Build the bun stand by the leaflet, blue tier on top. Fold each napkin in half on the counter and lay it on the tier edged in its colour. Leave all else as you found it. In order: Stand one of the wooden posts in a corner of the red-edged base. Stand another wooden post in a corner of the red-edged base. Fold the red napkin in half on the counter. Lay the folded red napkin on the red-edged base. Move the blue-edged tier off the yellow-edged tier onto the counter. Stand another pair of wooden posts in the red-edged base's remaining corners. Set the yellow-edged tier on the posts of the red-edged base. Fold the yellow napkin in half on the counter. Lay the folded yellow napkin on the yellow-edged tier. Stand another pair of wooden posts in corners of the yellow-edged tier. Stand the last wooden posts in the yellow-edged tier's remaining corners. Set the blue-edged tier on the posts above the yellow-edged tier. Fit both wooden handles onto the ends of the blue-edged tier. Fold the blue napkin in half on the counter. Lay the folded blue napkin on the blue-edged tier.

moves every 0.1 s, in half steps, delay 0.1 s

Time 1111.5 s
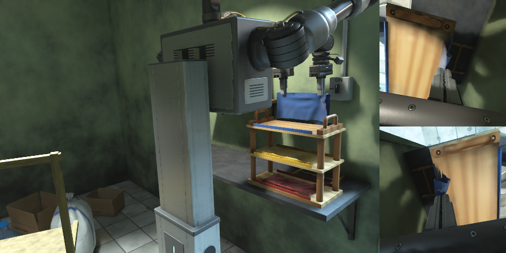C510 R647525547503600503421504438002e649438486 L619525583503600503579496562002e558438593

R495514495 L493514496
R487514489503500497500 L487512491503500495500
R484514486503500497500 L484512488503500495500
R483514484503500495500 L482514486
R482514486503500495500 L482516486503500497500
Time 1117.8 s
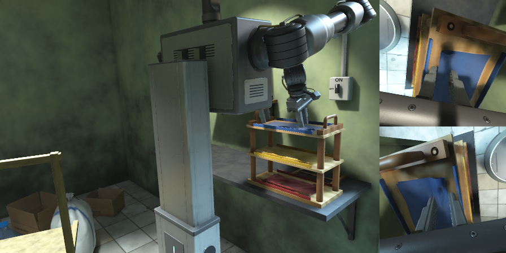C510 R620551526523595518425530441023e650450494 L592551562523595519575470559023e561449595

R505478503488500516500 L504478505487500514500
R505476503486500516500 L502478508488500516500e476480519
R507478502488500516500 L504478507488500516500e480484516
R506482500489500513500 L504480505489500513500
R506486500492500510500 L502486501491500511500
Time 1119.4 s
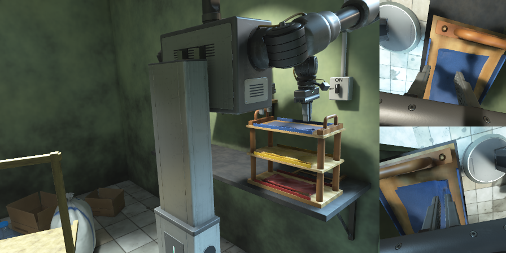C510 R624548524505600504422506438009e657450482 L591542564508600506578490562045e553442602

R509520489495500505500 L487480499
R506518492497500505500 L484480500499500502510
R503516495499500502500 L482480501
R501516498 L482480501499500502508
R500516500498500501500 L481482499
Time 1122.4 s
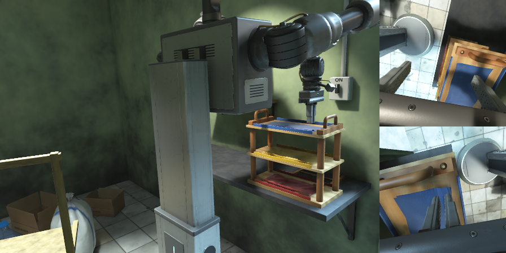C510 R626549522500600500421500438009e658450479 L571525564500600500579500562110e536430608

R492470494
R492462492500500500526
R489456491 L500500500
R489458491500500500517
R490460486
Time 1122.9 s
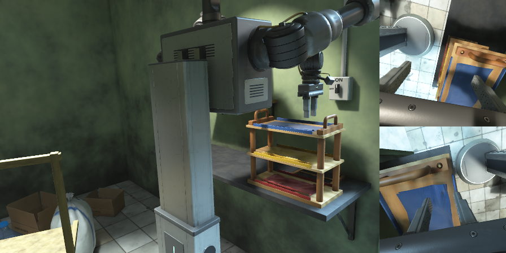C510 R624540520500600500421500438047e657443476 L571525564500600500579500562110e536430608

R491464482500500500521
R491468475
R492472471500500500522
R491472467
R491470467500500500521e494470471
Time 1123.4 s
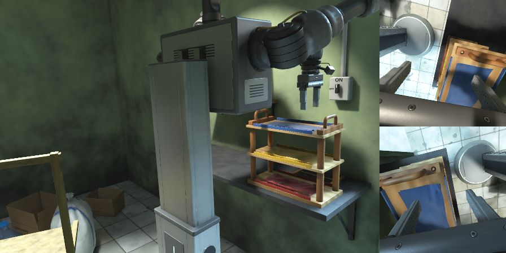C510 R622531515500600500421500438093e656437469 L571525564500600500579500562110e536430608

R491472467
R491474469
R493478475
R495482481
R497490490
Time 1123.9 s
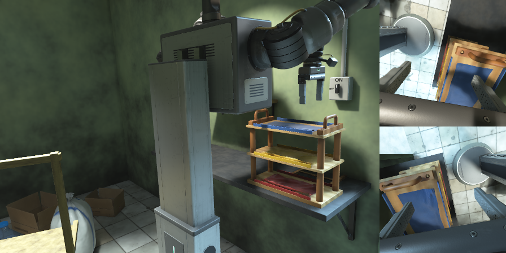C510 R620525507500600501421500438110e655431462 L571525564500600500579500562110e537430608

hold
hold
R500500500
hold
B495500501
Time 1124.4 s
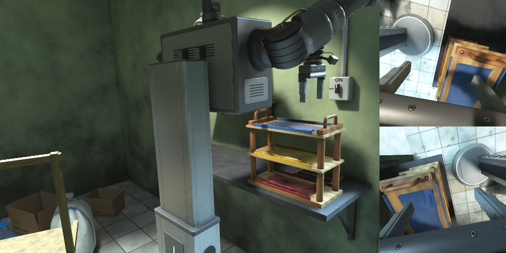C510 R620524507500600500421500438110e655431462 L571525564500600500579500562110e537430608

R499500498 B483500501
B468500500
B459500499
B460500499
B472500500
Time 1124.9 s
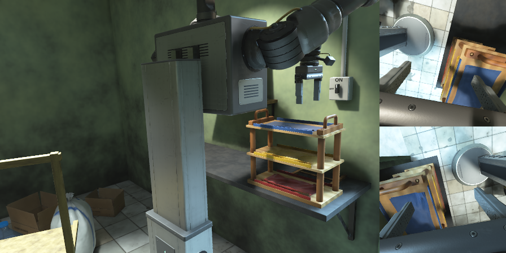C510 R610524498500600500421500438110e643431451 L562525556500600500579500562110e525430598

hold
hold
hold
hold
hold
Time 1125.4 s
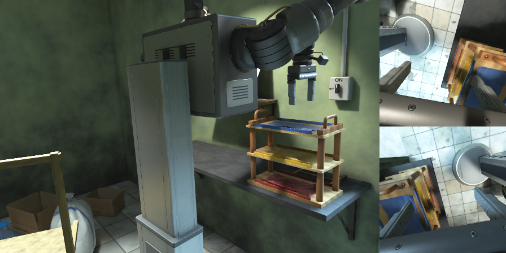C510 R607525496500600500421500438110e641431450 L559526553500600500579500562110e523430596

hold
hold
hold
hold
hold
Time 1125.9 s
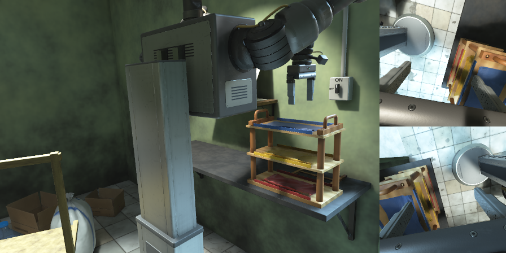C510 R605524493500600501421501438110e641431449 L557525551500600501579499562110e522430596

hold
hold
hold
hold
hold
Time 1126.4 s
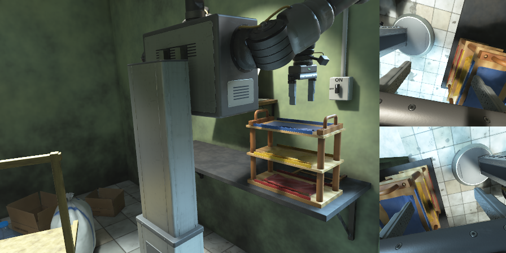C510 R605524494500600500421500438110e641431449 L557525551500600500579499562110e523430596

hold
hold
hold
hold
hold
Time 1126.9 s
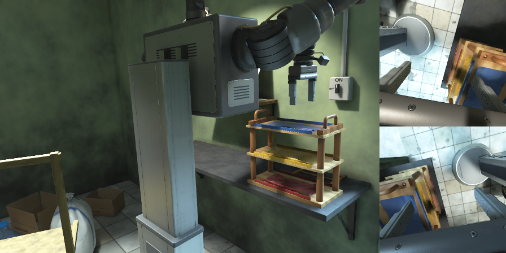C510 R606524494500600500421500438110e641431449 L558525552500600500579500562110e523430596

hold
hold
hold
hold
hold
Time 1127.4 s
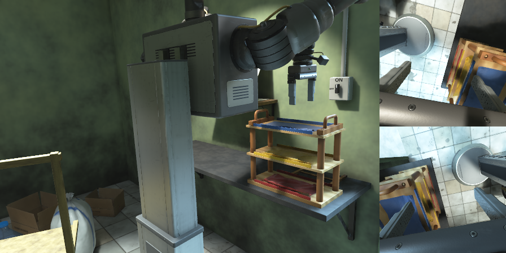C510 R605524494500600500421500438110e641431449 L557525552500600500579500562110e523430596

done
